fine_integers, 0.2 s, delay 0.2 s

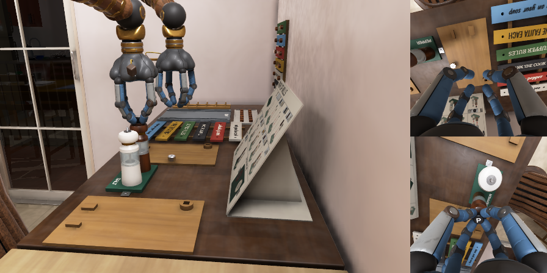R 565 46 178, 0 0 -100, -88 48 0, 19, tips 0 -19 179, 19 -1 178, 1 20 179, -19 1 178. L 638 255 185, 0 0 -100, -58 82 0, 35, tips 0 27 179, 27 0 179, 0 -28 179, -27 0 179. Base. Camera 862 -802 390, -11 95 -30, 99 11 -1
56502,4628,17848,-16007,26986,10,1901,0,-1911,17859,1947,-60,17802,81,1950,17867,-1920,78,17847,63760,25457,18491,-9510,29928,-2,3516,0,2722,17857,2678,5,17883,3,-2753,17905,-2661,-19,17869,0,0,0

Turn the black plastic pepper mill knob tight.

56462,4607,17773,-3860,31173,34,411,0,-436,17045,-64,-15,16574,-106,-249,16567,185,-110,16543,63780,25471,18504,-9511,29922,22,3510,0,2715,17858,2717,5,17900,3,-2774,17891,-2699,-19,17886,-4,1,-2
